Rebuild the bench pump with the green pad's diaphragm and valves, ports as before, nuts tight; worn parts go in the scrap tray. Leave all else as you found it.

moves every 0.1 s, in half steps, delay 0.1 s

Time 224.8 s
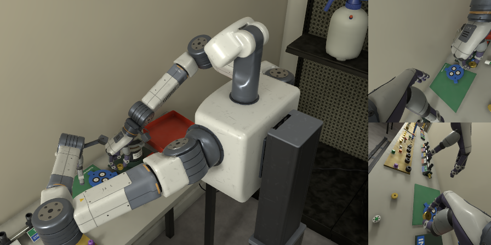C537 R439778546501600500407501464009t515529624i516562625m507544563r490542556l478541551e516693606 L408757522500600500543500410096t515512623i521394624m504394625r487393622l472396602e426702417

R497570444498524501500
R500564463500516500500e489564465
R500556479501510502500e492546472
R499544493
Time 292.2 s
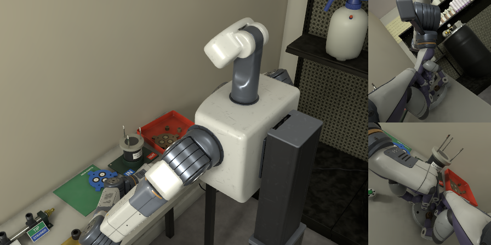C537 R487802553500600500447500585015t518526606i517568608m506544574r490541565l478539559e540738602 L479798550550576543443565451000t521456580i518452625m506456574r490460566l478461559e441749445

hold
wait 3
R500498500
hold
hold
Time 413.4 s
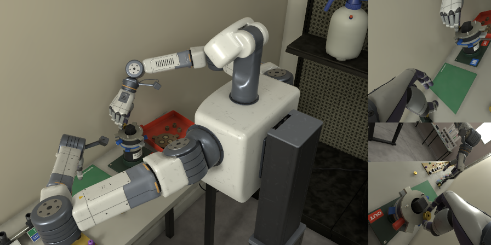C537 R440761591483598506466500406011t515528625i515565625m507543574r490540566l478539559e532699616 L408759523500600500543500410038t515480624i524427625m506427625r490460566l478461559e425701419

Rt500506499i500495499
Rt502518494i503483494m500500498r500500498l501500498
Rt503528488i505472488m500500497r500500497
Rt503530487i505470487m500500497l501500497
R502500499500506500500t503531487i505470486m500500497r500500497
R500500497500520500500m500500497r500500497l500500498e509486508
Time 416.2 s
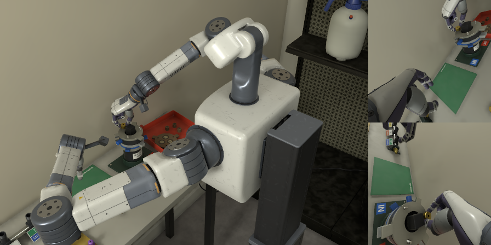C537 R439761591498599517401500489006t513532624i516561625m507545563r490543556l478542551e533678617 L408759523500600500543500410038t515480624i524427625m506427625r490460566l478461559e425701419

Rt500497500i500504500
Rt501493500i500507500m500499504r500498504l500499503
Rt502494500m500498507r500497506l500499504
R500500500500496500500t502495500i499503500m500498507r500497507l500499504
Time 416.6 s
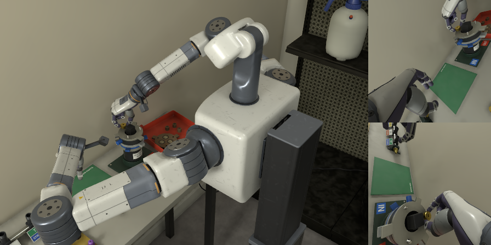C537 R439761591498599517401500489012t513528624i516566625m507545565r490542558l478541552e533678617 L408759523500600500543500410038t515480624i524427625m506427625r490460566l478461559e425701419

R502498499500490500500i499501500m499500506r500499506l500499505
R502498499500482500500t502498501m499500505r500501503l500500503e503490500
R500500500500474500500m500500502r500500502l500500502
R500500500500468500500m500500502r500500501l501500501
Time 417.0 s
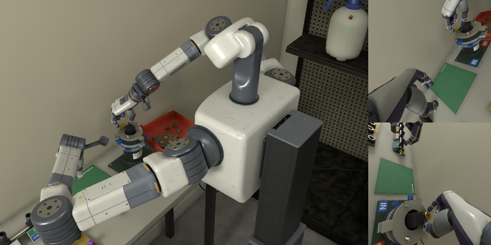C537 R440761591496598517402500479017t515524624i515568625m506543573r490541565l478540557e533677617 L408759523500600500543500410038t515480624i524427625m506427625r490460566l478461559e425701419

R501502502500466500500t500501500
R501500502500466500500r500500501l500500501
R500500500500466500500
R501500502500470500500l500499501e509528508
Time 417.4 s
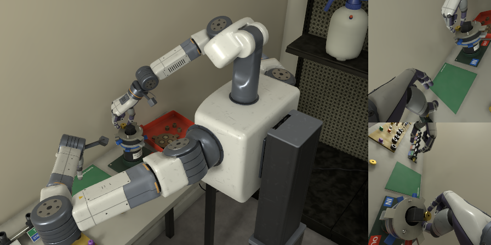C537 R439761591492598516411500455016t515524625i515568625m506543574r490540566l478540558e534678618 L408759523500600500543500410038t515480624i524427625m506427625r490460566l478461559e425701419

R501500502498474501500
R500500500500478500500
R500502500500484500500
R504500505500492500500
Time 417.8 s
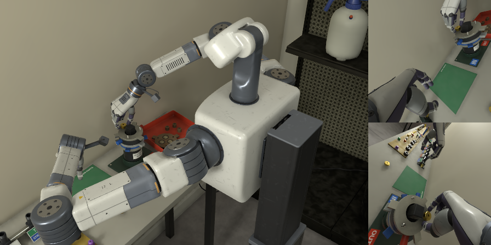C537 R439761591490599514420500440016t515525625i515568625m506543574r490540566l478539559e536684619 L408759523500600500543500410038t515480624i524427625m506427625r490460566l478461559e425701419

R512502511
R512500521
R506502535
R480502520
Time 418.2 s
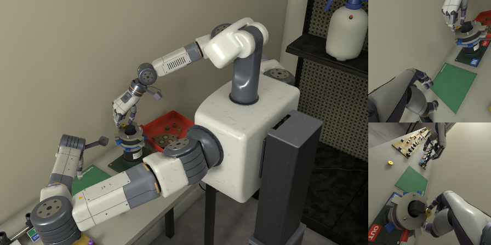C537 R441761593489599513422500438019t515525625i514574626m506543574r490540566l478539559e539686620 L408759523500600500543500410038t515480624i524427625m506427625r490460566l478461559e425701419

R443502480i501492500e445502473
R447500459e441496471
R488498473i500499500e485488492
R525500486
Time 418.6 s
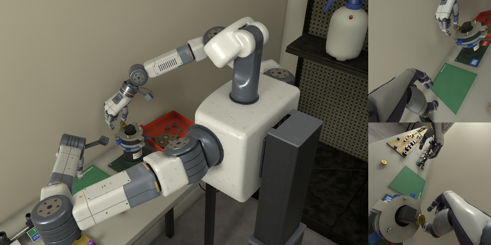C537 R433761591490599513421500438018t513523625i515567626m506543574r490540566l478539559e531687617 L408759523500600500543500410038t515480624i524427625m506427625r490460566l478461559e425701419

R536500480t503503500
R544500484t507502500
R555498500t510505500i500501500
R540498519t507506499
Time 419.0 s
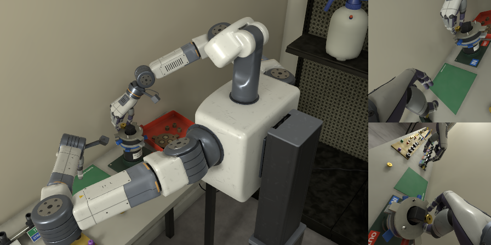C537 R441761589489599513422500438017t514524625i515568625m506543574r490540566l478539559e535684619 L408759523500600500543500410038t515480624i524427625m506427625r490460566l478461559e425701419

R502500524500500500500t501501500
R481502530t498499500
R482502541i499496499
R472502526i499493499e482504491
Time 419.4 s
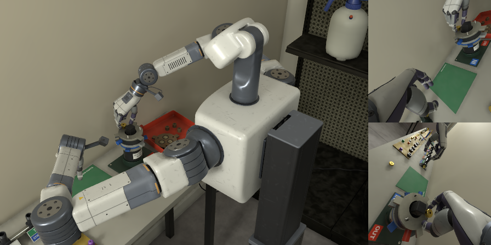C537 R441761593489599513422500438018t516526624i515575626m506543574r490540566l478539559e539686620 L408759522500600500543500410038t515480624i524427625m506427625r490460566l478461559e425701418

R445502481i500491499
R448498457i500496500
R490498472i500500501
R523500491i500501500
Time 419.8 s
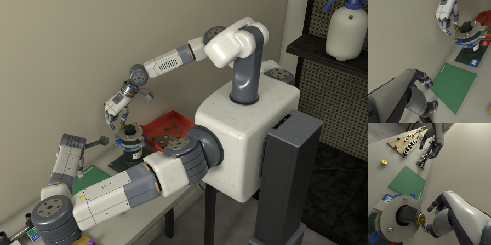C537 R433761591490599514422500438018t513522625i515567625m506543574r490540566l478539559e531687617 L408759523500600500543500410038t515480624i524427625m506427625r490460566l478461559e425701419

R538500492t503503500
R535498492t507503500
R520498502t507504500i500501500
R506500508t505504500
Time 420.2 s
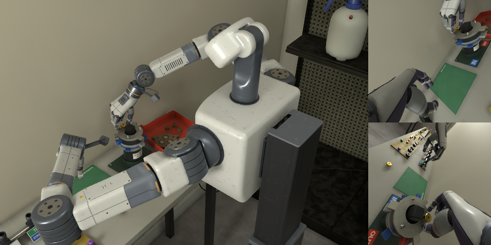C537 R439761590489598513422500438016t515524624i515568625m506543574r490540566l478539559e535685619 L408759523500600500543500410038t515480624i524427625m506427625r490460566l478461559e425701419

Rt500501500
Rt498499500
hold
hold
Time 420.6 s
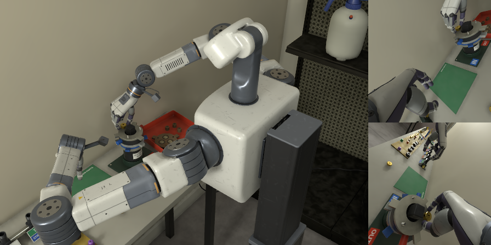C537 R439761591489599513422500438015t516526624i515568625m506543574r490540566l478539559e536685619 L408759523500600500543500410038t515480624i524427625m506427625r490460566l478461559e425701418

hold
R498500501500492500500
R498500501500484500500
R501500502500478500500
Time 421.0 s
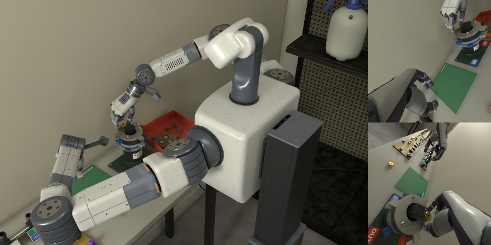C537 R439761591489599513424500435016t515525624i515568625m506543574r490540566l478539559e537686619 L408759523500600500543500410038t515480624i524427625m506427625r490460566l478461559e425701419

R501500502500472500500e499522498
R501500502500466500500
R500500500500464500500
R500500500500466500500
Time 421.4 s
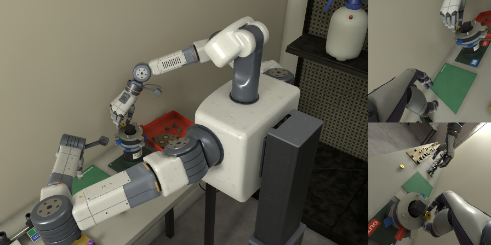C537 R440761591486599510440500420016t515525624i515568625m506543574r490540566l478539559e536691619 L408759523500600500543500410038t515480624i524427625m506427625r490460566l478461559e425700419

R500500500500468500500
R500500500500472500500
R500500500500476500500
R500500500500484500500
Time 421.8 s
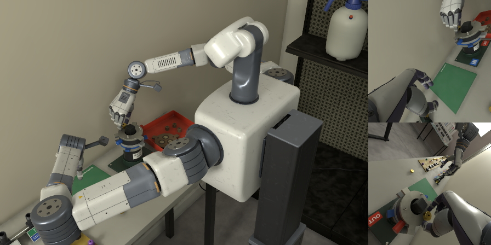C537 R440761591484598507460500408016t515525624i515568625m506543574r490540566l478539559e533696617 L408759523500600500543500410038t515480624i524427625m506427625r490460566l478461559e425701419

R500500500500490500500
R501500502500494500500
hold
R500500500
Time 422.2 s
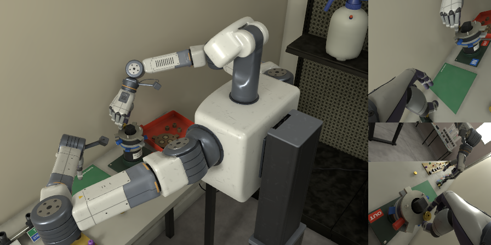C537 R440761591483598506467500406016t515525624i515568625m506543574r490540566l478539559e532698616 L408759523500600500543500410038t515480624i524427625m506427625r490460566l478461559e425701419

hold
Rt500505500i500495500
hold
Rt500505500i500495500
Rt500500499i500499500
Rt501512496i502488496m500500499r500500499
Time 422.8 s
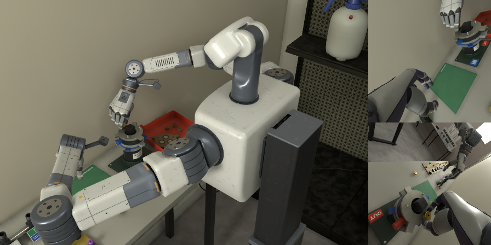C537 R440761591483598506467500406011t515528624i515565626m506543574r490540566l478539559e532698616 L408759523500600500543500410038t515480624i524427625m506427625r490460566l478461559e425701419

Rt502523492i504477491m500500497r500500497l501500498
R500500500500502500500t503531487i505469486
R500500500500514500500m500500497r500500497l501501497e508488506
R502500499500526500500i504471487m500500497r500500497
R502498499500534500500t505530488m500500497r500500497l500500498
R499500498500538500500m500500497r500500497l500500498
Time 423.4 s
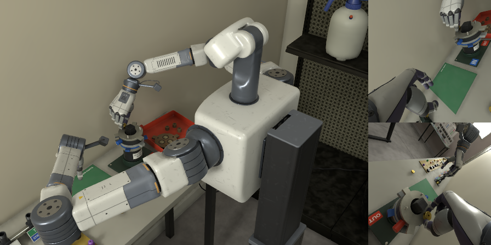C537 R440761591484598507457500409007t513531624i517562625m506543570r490540562l479540556e533696617 L408759523500600500543500410038t515480624i524427625m506427625r490460566l478461559e425701419

R497498500500540500500
R498498501500540500500t509531487i505472487m500500497r500501497l500501498e508462506
R498500501500540500500
R498500501500540500500m500500497r500501498l500501498
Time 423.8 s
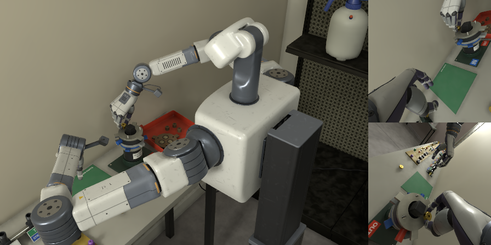C537 R440761591487599511434500425008t512530624i516562625m506544567r490540559l479540554e536690619 L408759523500600500543500410038t515480624i524427625m506427625r490460566l478461559e425701419

R498498501500540500500
R498498501500538500500t509531487m500501498r499501498l500501498
R498500501500530500500
R498498501500520500500e488464489
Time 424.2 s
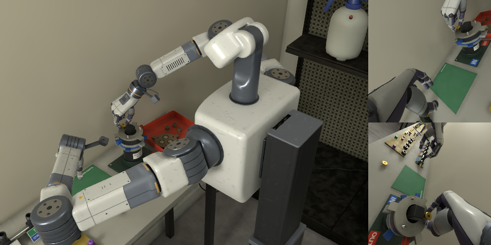C537 R440761590491599514415500447008t512530624i515562625m506544563r490541557l478541552e535681618 L408759523500600500543500410038t515480624i524427625m506427625r490460566l478461559e425701419

R500498503500516500500t510531487i505473488r500502499
R500498503500514500500e496484495
R498498501502514499500e499496498
R498500501502514499500
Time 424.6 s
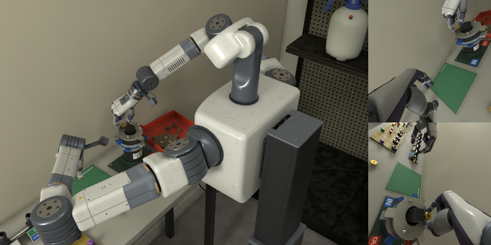C537 R439761591492599515409499458008t512530624i517562625m506545563r490543556l478542551e534675617 L408759523500600500543500410038t515480624i524427625m506427625r490460566l478461559e425701419

R498500501500514500500t511531487
R498500504500514500500
R498502507502514499500t500527488i504474487
R507516520502516499500t495523489i503480490m500500499
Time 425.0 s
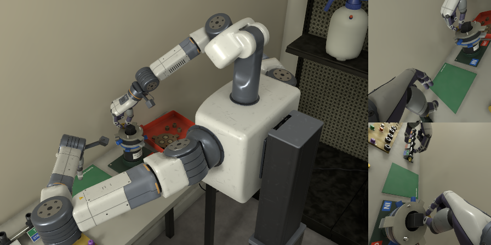C537 R438759588494599515406499466000t524542622i518551621m507545563r490544555l478542551e532674616 L408759522500600500543501410038t515480624i524427625m506427625r490460566l478461559e425701418

R508512519500516500500t494517492
R508512519502516499500t490489505i498510504m500500502r500499503l500499502
Rt490493505i498510503m500499512r500497511l501497509
Rt491495504
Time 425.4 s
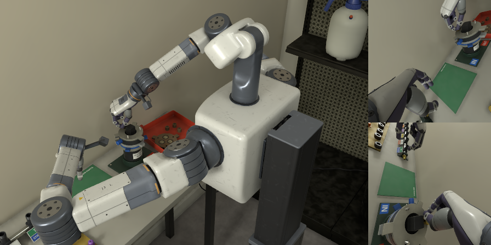C537 R439760588495599516403499476000t524547620i517554623m507545563r490543556l478541551e532674616 L408759522500600500543500410038t515480624i524427625m506427625r490460566l478461559e425701418

R504514517t491495504
R501514517502502499500t491495502i501495499
Rt492506497i503482494m500500498r500500498l500501498
R500516516t494517490i505472488m500500497r500500497l501500497
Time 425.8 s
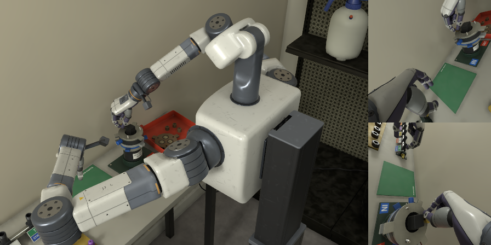C537 R439759589495599516403499478000t525550622i516561625m507544574r490541566l479539560e532674616 L408759522499600500543501410038t515480624i524427625m506427625r490460566l478461559e425701419

Rt494519490i505474488m500500497r500500497l501500497
Rt494513493i504479490m500500497r500500497l501500497
Rt494512494i504479490m500500497r500500497
R503500503500500500500t494512493i504478489m500500497r500500497l500500498
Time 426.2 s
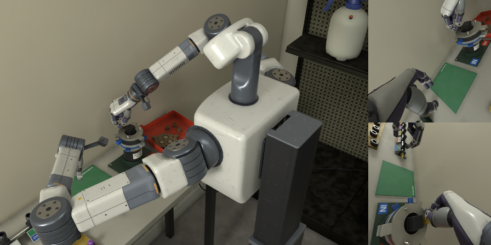C537 R438760589495599516403499478000t525554619i516556624m507544571r490541563l479539556e532675616 L408759522500600500543500410038t515480624i524427625m506427625r490460566l478461559e425701418

Rt494513493i504477489m500500497r500500497l500501498
Rt494514491i504476488m500500497
Rt494516491i504475487m500500497r500501497l500501498
Rt494516490m500500497
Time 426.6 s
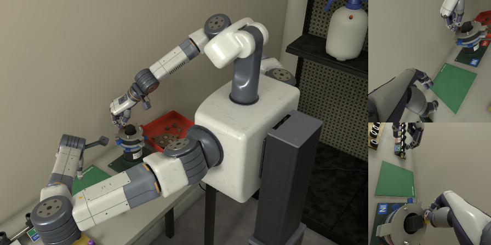C537 R438760589495599516403498478000t525553619i517556624m507544567r490540559l479540553e532675616 L408759523500600500543500410038t515480624i524427625m506427625r490460566l478461559e425701419

Ri504475487m500500497l500501499
Rt490488505i499505502m499499509r500499509l500499507
Rt491489503i499502501m499499509r500499507l500499506
R504498505t492492502i499500500m500500505r500500504l500499504
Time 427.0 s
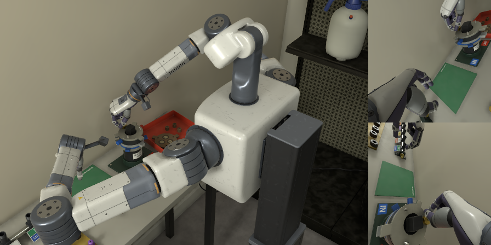C537 R438760589495599516403498478000t524552620i516556624m507543566r490541559l479540553e532675616 L408759523500600500543500410038t515480624i524427625m506427625r490460566l478461559e425701419

R504490505t493504497i502485494m500501498r500501498l500500499
R504482505t495516492i505474487m500500497r500500497l501501498
R503478503t497521490i506473486m500500497r500500497l501501498
R502482499t497520490m500500497r500500497l501501498
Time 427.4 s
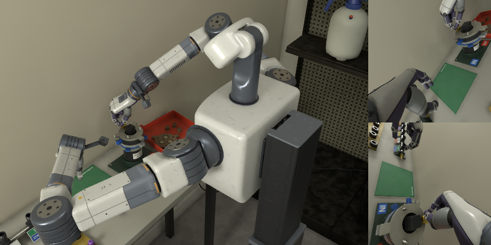C537 R439757590495599516402499478000t523551620i516556624m506543570r490541562l479540556e533673616 L408759523500600500543500410038t515480624i524427625m506427625r490460566l478461559e425701419

Rm500500497r500500497l500500498
Rt490488505i499504502m500500499r500500499l500499500
Rt491490504i500501502m500500507r500500507l500499505
Rt492487503i499503501
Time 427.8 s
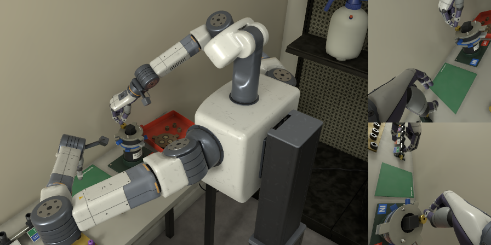C537 R439755589495599516402499478000t524551621i516556624m506544567r490541559l479540554e533672616 L408759523500600500543500410038t515480624i524427625m506427625r490460566l478461559e425701419

R501500502500494500500t496478501i499511500
R501500502500488500500
R501502504500480500500t499487500
R504504505502472499500
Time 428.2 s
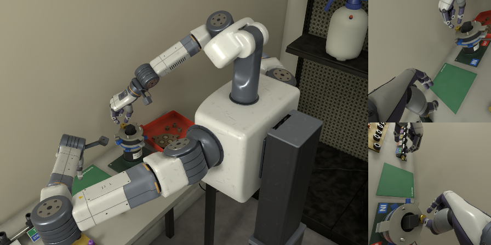C537 R439755590495599516404499474010t516530624i515566626m506544574r490541566l479539559e534672616 L408759523500600500543500410038t515480624i524427625m506427625r490460566l478461559e425701419

R504504505502466499500
R503502503500466500500e512528511
R504502505500468500500
R504502505500472500500
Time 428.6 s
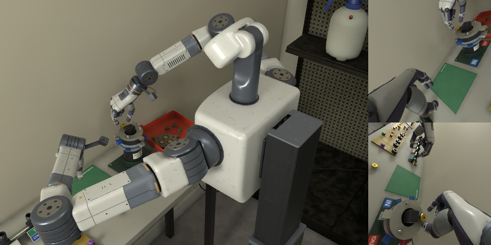C537 R439756590492599515412500452017t515525624i515569626m506544574r490541566l479539559e536676618 L408759523500600500543500410038t515480624i524427625m506427625r490460566l478461559e425701419

R503502503500478500500
R501502502502486499500
hold
R500500500500498500500
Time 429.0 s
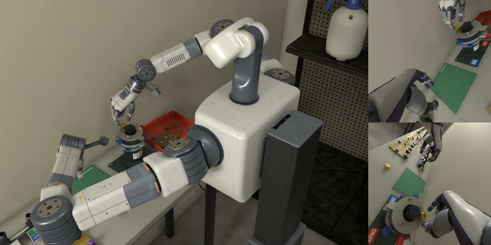C537 R440756591490599514421500439017t515525624i515569626m506544574r490541566l479539559e538682620 L408759523500600500543500410038t515480624i524427625m506427625r490460566l478461559e425701419

R500500500
hold
hold
hold
hold
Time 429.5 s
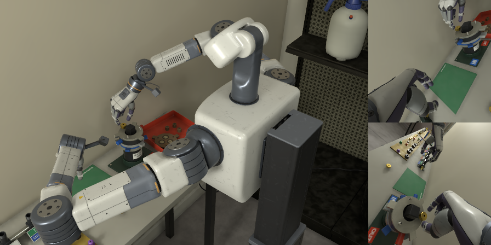C537 R440756591489599513421500438017t515525624i515569626m506544574r490541566l479539559e538682620 L408759523500600500543500410038t515480624i524427625m506427625r490460566l478461559e425701419

R499512498
R499524498
R499526498
R500518500e496504498
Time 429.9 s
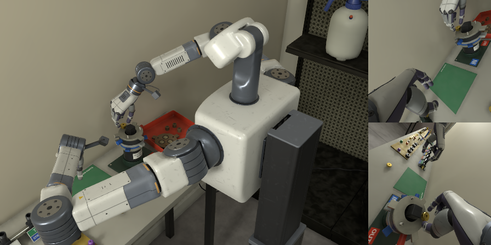C537 R440759591490599514422500438017t515525624i515569626m506544574r490541566l479539559e537684619 L408759523500600500543500410038t515480624i524427625m506427625r490460566l478461559e425701419

R500512500e496502498
R500504500e500502500
Re500500500
hold
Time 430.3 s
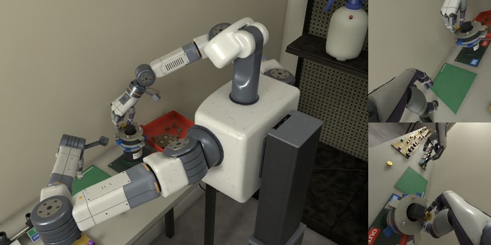C537 R440761591489599514421500438017t515525624i515569626m506544574r490541566l479539559e536685619 L408759523500600500543500410038t515480624i524427625m506427625r490460566l478461559e425701419

hold
R500498500
hold
hold
hold
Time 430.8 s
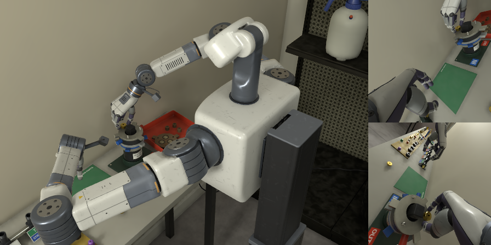C537 R440761591489599514421500438017t515525624i515569626m506544574r490541566l479539559e536685619 L408759523500600500543500410038t515480624i524427625m506427625r490460566l478461559e425701419

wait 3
R500500500500492500500
R500500500500484500500
R501500502500476500500
R501500502500470500500
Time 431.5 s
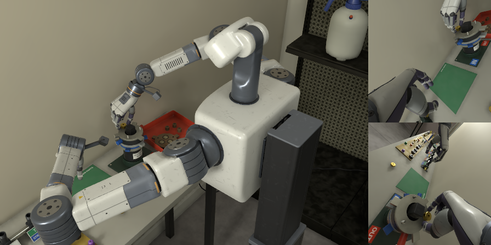C537 R440761591488599513427500432017t515525624i515569626m506544574r490541566l479539559e537687619 L408759523500600500543500410038t515480624i524427625m506427625r490460566l478461559e425701419

R501500502500466500500
R500502500500466500500
R500502500500466500500
R500500500500468500500e481514490
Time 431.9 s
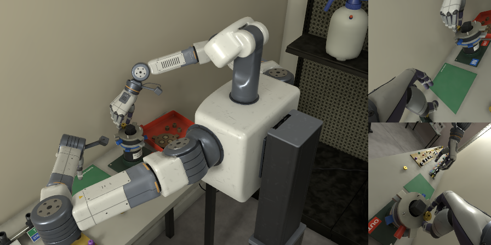C537 R440761591486599509446500416017t515525624i515569626m506544574r490541566l479539559e536693619 L408759523500600500543500410038t515480624i524427625m506427625r490460566l478461559e425701419

R498500501500472500500
R498502501500476500500
R500502500500482500500
R500500500500490500500
